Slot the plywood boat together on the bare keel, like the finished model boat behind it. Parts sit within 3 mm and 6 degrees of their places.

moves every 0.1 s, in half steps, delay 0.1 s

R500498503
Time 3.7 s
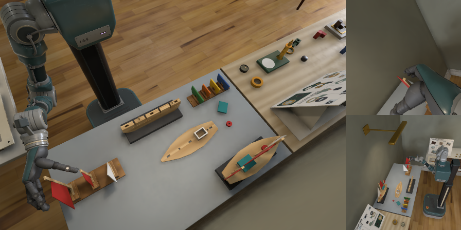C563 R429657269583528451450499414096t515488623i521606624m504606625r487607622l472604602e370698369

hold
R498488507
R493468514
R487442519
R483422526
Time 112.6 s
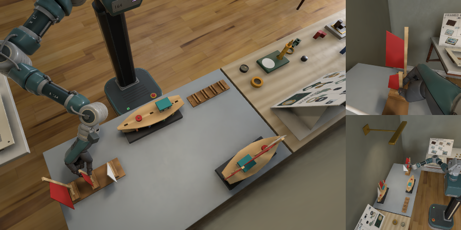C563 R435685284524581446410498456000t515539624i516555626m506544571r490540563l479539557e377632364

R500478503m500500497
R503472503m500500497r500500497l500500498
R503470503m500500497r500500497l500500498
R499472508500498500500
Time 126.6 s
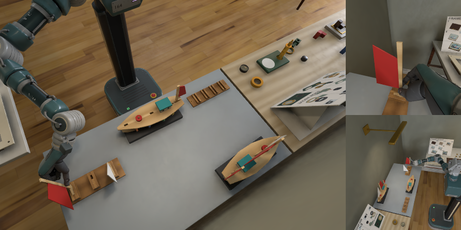C563 R419683275524581447411497455000t515540624i516557625m507544574r490540566l479539559e370631368

R500494503m500500497r500500497
R500488503m500500497r500500497l501501497
R498480501i502489496m500500497r500500497
R500472503m500500497r500500497l500500498
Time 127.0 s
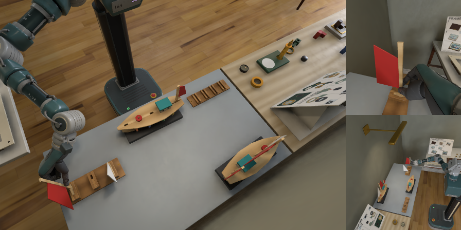C563 R419682275524581447411497455000t515541625i516557625m507544570r490540562l479539556e370630368

R500468503m500500497r500500497l500500498
R502468506
R501472513500494500500t502511496m500500497r500501497l500501498
R503476524499486498500
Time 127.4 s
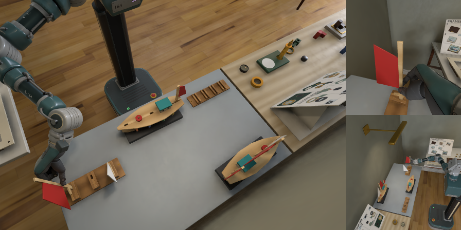C563 R419676275524581447411497455000t514541625i516557625m507544567r490540559l479540553e368629368

R510472542499476498500m500500497l500501498
R525466558499468498500
R542462569499462498500m500501498r499501499l500501499
R553462573499458498500
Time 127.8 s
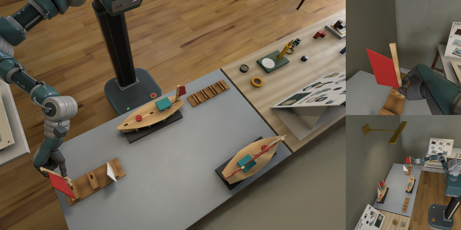C563 R421671282532580450418497442000t515541624i516557625m507544564r490541557l479541551e362626373

R560464575499458498500
R563466575499458498500r500502499
R568468574499458498500
R568470571499458498500
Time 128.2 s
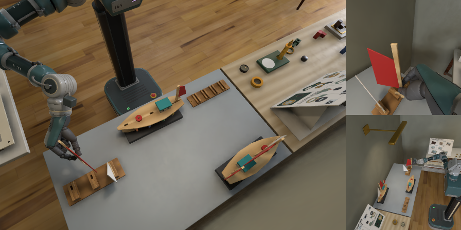C563 R433664298546580461438497421000t515541624i516557625m507545563r490542556l478541551e355623378

R569472570499458498500e489486509
R569474570499458498500
R574476568500458497500
R572480567500460497500
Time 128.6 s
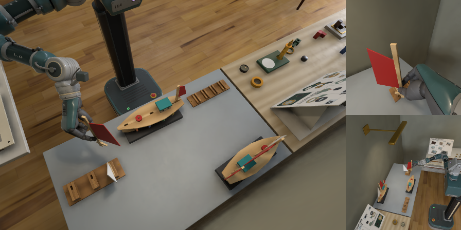C563 R449658314557579477467497406000t515541624i516557625m507545563r490543556l478541551e353620380

R575480564500460497500
R575482561500458497500
R577486560500458497500
R574488557499458498500
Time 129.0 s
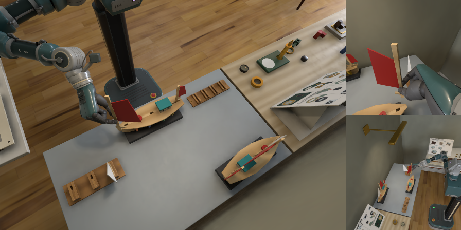C563 R463655326562578493491498400000t515541624i516557625m507545563r490543556l478541551e355621378

R573492556500458500500e529502475
R572496551502460499500e530500474
R567502545500462497500
R557508538500464497500
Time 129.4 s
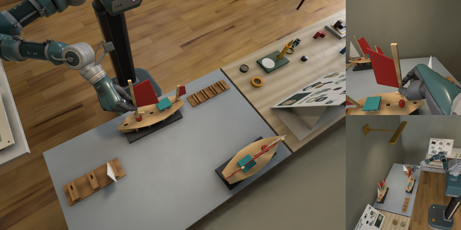C563 R477653337562578511520498402000t515541624i516557625m507545563r490543556l478541551e361622373

R541512525502472499500
R523516514502480499500
R509520508500488500500
R502524506
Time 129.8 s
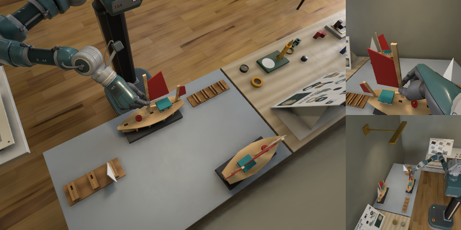C563 R486656343559577524539498408000t515541624i516557625m507545563r490543556l478541551e366624370

R501516504
hold
R501498502
hold
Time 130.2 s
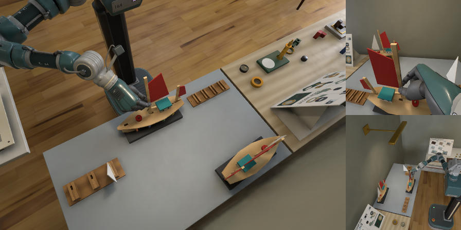C563 R486659343559577525542498409000t515541624i516557625m507545563r490543556l478541551e366625370

hold
R498502504506502495500
R497506505510502494500
R497512505509502495500t503512496
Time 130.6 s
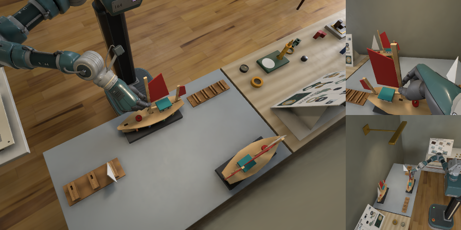C563 R486659343560576526541499409000t515541624i516557625m507545563r490543556l478541551e366625370

R501512504
R504512505
R504510505
R503508503500496500500
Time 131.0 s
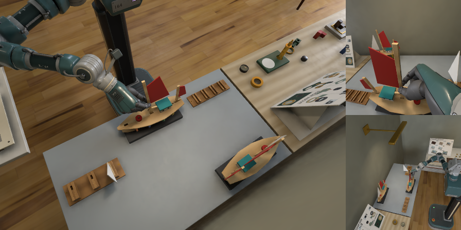C563 R486662344562573529540502409000t515541625i516557625m507545563r490543556l478541551e365625370

R503506503500494500500
R501504502500494500500
R501506504
R503506503498500504500
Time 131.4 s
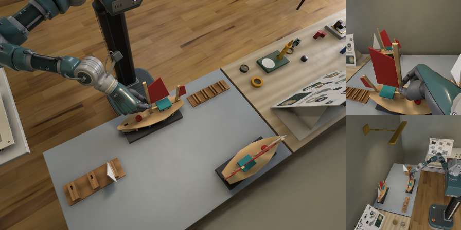C563 R486663344561573531543502410000t515541625i516557625m507545563r490543556l478541551e366626370

R505506506
R508508506497500505500
R507508508497500505500
R505510509497500508500
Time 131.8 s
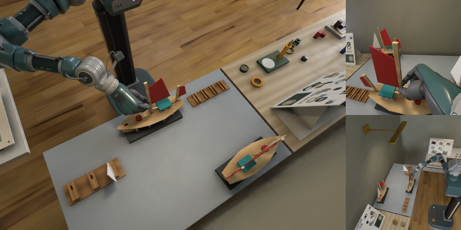C563 R487664344559575529543501410000t516541625i516557625m507545563r490543556l478541551e367626369

R504510507497500508500
R504510507
R504508505
hold
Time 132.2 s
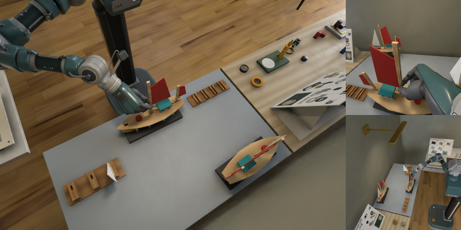C563 R488665345556578528543501410000t516541625i516557625m507545563r490543556l478541551e368627368

R500506503
hold
hold
Rt500511496
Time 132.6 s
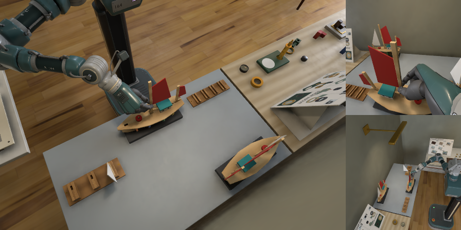C563 R488665345556578528543501410000t516541625i516557625m507545563r490543556l478541551e368627368

R500506503500498500500
R500510503499496496500
R498514501499494496500
R498516501
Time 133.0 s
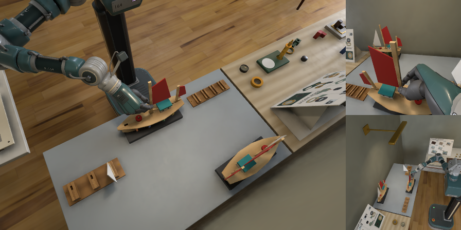C563 R488666345557577529546500411000t516541625i516557625m507545563r490543556l478541551e367627369

R500516503
R501516504
R501514504
R501512504
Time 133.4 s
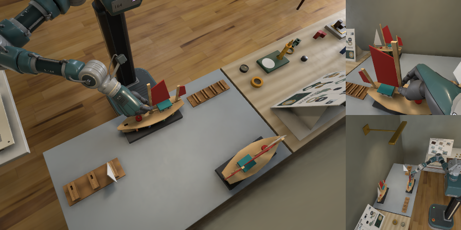C563 R487668344557577529546500411000t516541625i516557625m507545563r490543556l478541551e367627369

hold
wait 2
Rt500506498i501495498
Rt501500500i500499500
Rt500499500i500501500
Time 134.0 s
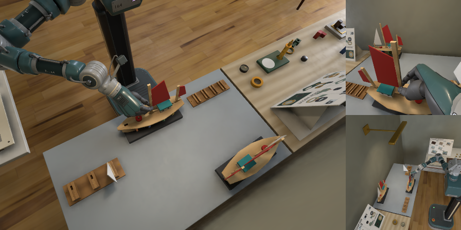C563 R487669345557577529546500411000t516541625i516557625m507545563r490543556l478541551e367628369

Rt500498500i500501500
Rt500498500i500502500
Rt500497500i500503500
Rt499489500i499509500m500499504r500498504l500500502
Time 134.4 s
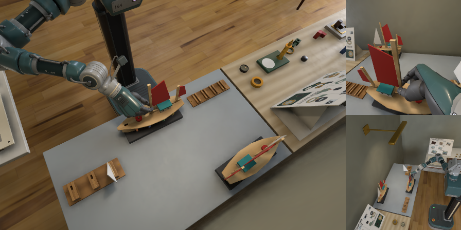C563 R487670345557577530546500411000t517538625i516560625m507545563r490543556l478541551e367628369

Rt499488500i499509500r500499503l500499503
Ri499506500m499499508r500498507l501498506
Ri499501500r500500504
Rm500500506r500500504l500500503
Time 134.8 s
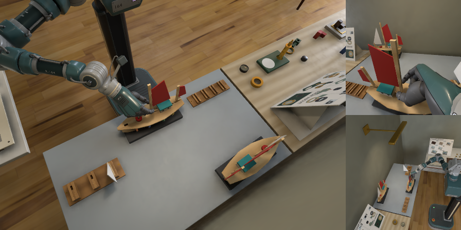C563 R487670345557577530546500411014t515527625i515568625m506543570r490541562l479540556e367628369

Rm500499503r500500502l500500502
R494496500i500499500m500500502r500500502l500500502
R485490495m500500502
R477486489500506500500r500499501
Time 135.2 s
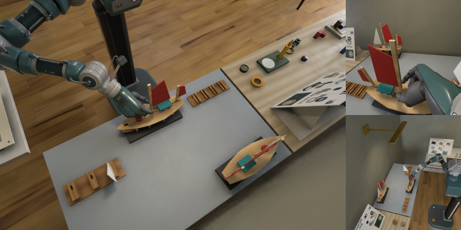C563 R487669344557577530546500411014t515526625i515568625m506543573r490541564l478539558e367628369

R475488487498518501500r500499501l501500501
R471494483498530501500
R463500474500544503500r500499501
R453504462500552503500
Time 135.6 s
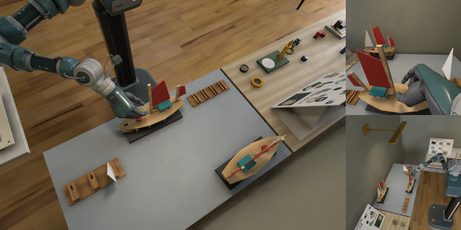C563 R480668339561577518529500404014t515526625i515567625m507543574r490540565l479539559e363627372

R448508456498556501500
R446508451498558501500
R448510450500560503500e503502497
R449514451500560503500e509504492
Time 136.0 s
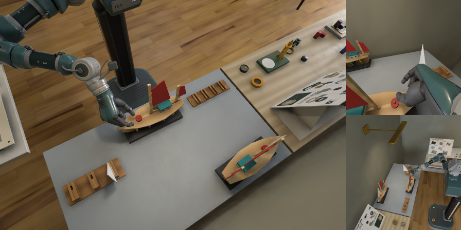C563 R469669328562578493489500401014t515526625i515567625m507543574r490540566l479539560e361627373

R449518451498558504500e516508488
R449522451500558503500
R451526450501558504500
R452530449501560504500
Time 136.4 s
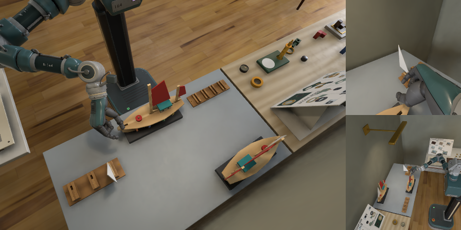C563 R460673318554579471455499411014t515526625i515567625m507543574r490540566l479539560e364629372

R456532450501560504500
R461534452501558502500
R466536458501554502500
R474532467501546502500e545518479
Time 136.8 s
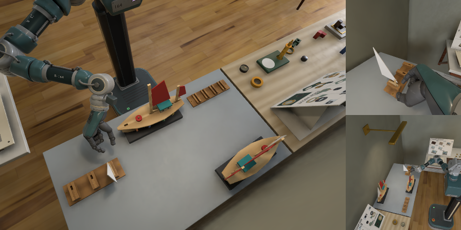C563 R449681305535580452420498440014t515526625i515567625m507543574r490540566l479539560e374636366

R484522479501536502500
R492510488501526502500
R497506497
hold
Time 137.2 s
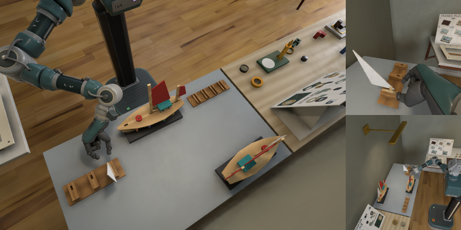C563 R447684301525581447410498456014t515526625i515567625m507543574r490540566l479539560e380637364

hold
hold
R506504495
R511510485
R513512481498500501500
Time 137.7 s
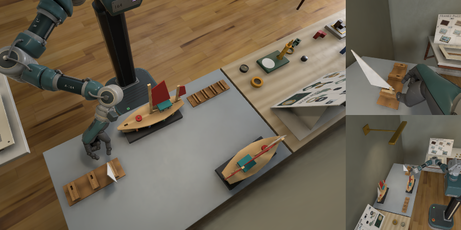C563 R447684301524581447410498456014t515526625i515567625m507543574r490540566l479539560e381638363

R512510484
R512508487
R509508486
R509508486
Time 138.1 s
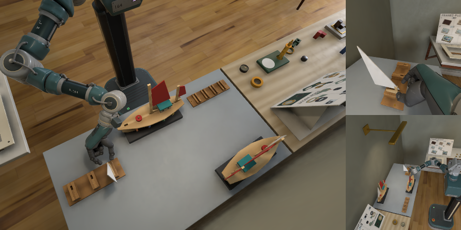C563 R450687296524581446410497456014t515526625i515567625m507543574r490540566l479539560e385640362

R508508488
R505504493
R503500500
hold
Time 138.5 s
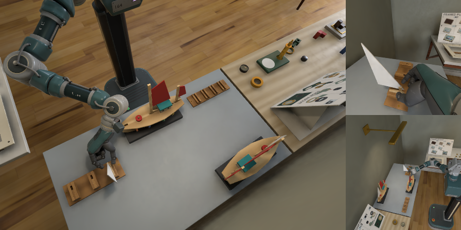C563 R451689294524581446410497456014t515526625i515567625m507543574r490540566l479539560e387640362

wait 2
Rt499506500i500495500
hold
Rt499506500i500495500
Rt500506500i500495500
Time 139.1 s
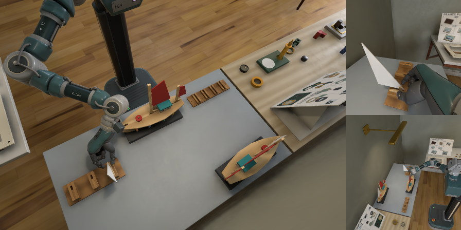C563 R451689294524581446410497456006t515532625i515563626m507543574r490540566l479539560e387641362

Rt501506500i501495500
Rt501506500i501494500
Rt500506500i501494500
Rt500506500i501495500
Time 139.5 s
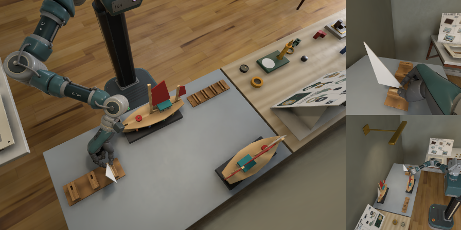C563 R451689294524581446410497456000t515537625i516558626m507543574r490540566l479539560e387641362

Rt500501499i501494500
Rt500506498i500496498
Rt501510496i501491496m500500498r500501498l500500498
Rt501516495i501489495m500500497r500500497
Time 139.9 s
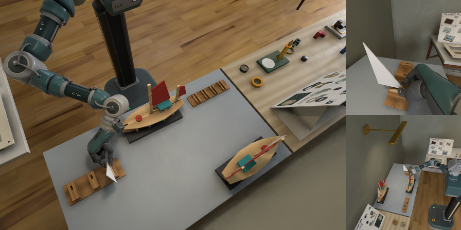C563 R451689294524581446410497456000t515538625i516555626m506543574r490540566l479539560e387640362

R501496502i502489496l500500497
R500492503m500500497r500500497
R498486501t502513496m500500497r500500497l501500498
R498478501m500500497r500500497l501501498
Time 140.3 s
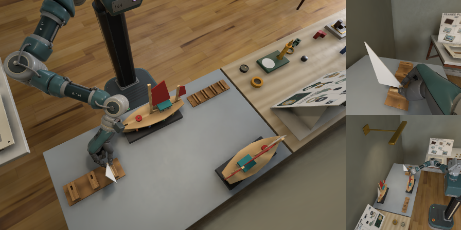C563 R451688294524581447410497456000t515540625i516556626m507543571r490540562l479540557e387640362

R500472503
R500470503i502488495m500500497r500500497l500500498
R498472504500496500500
R498476507500490500500m500500497r500501497l500500498
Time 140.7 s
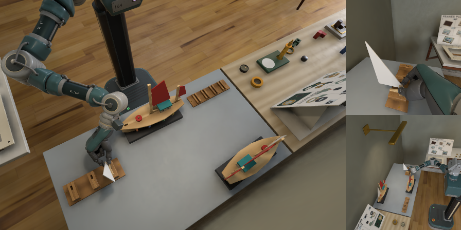C563 R451683294524581446410497456000t515540625i516556626m507544567r490540559l479540554e386639361

R498478515500478500500
R498474525500464500500i502488496m500500497l500501498e446472518
R500466530500452500500
R503456534500444500500m500501498r499501499
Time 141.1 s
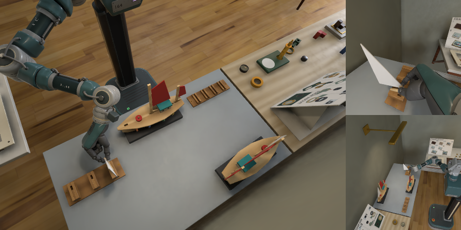C563 R451679297533581452420497440000t515540625i516556626m507544564r491541557l479541552e380636363

R510452536500440500500
R515450538499440498500
R517452538499440498500r500502499l500501499
R520454541500440500500
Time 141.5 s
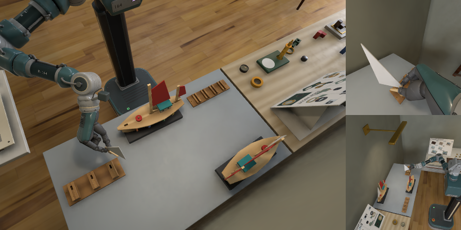C563 R453670305550581469451498413000t515540625i516556626m507545563r490542556l478541551e366629370

R521458545500440500500
R524464551500440500500
R525472555500440500500
R529484560500440500500
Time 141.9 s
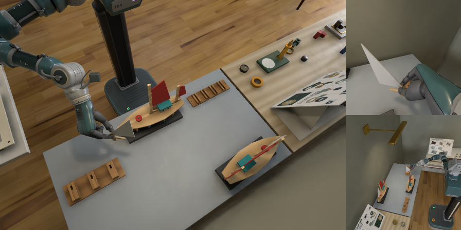C563 R458662315558581492490498401000t515540625i516556626m507545563r490543556l478542551e357623377

R526496560500442500500
R523508557499446498500
R517516544499456498500
R514520531500466500500
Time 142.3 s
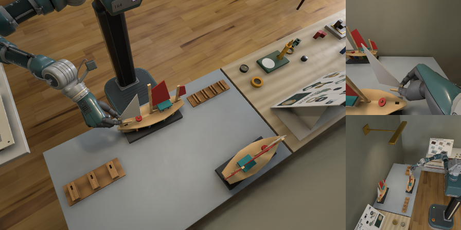C563 R463662328556581517532497405000t515540625i516556626m507545563r490543556l478542551e353622380

R507520517500478500500
R502524509500488500500
R500522506
hold
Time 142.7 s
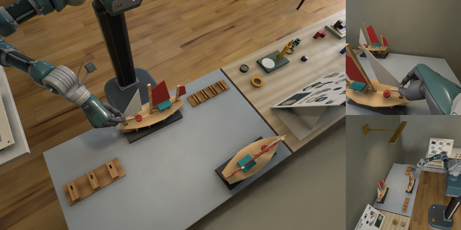C563 R464667330554581523541498409000t515540625i516556626m507545563r490543556l478542551e354622380

hold
hold
R501502504503500497500
R500504506506500495500
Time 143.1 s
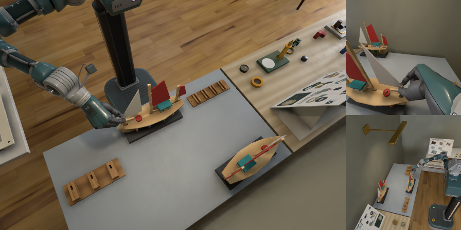C563 R464667330554581523541498409000t515540625i516556626m507545563r490543556l478542551e354622380

R500508506
R501506504
R503506503500496500500
R501504502500492500500
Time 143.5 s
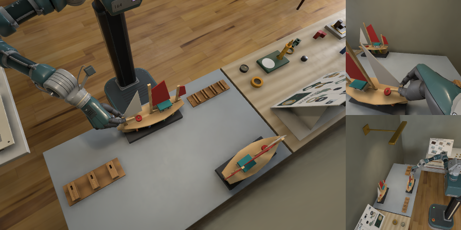C563 R464669331556579525542499409000t515540625i516556626m507545563r490543556l478542551e354623380

R500506503
R500504503
R500506503
R501506502
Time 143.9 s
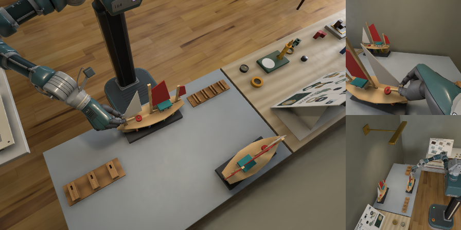C563 R464670331555579527545499410000t515540625i516556626m507545563r490543556l478542551e354623380

R503506503
R504506505
R502508506
R500508506
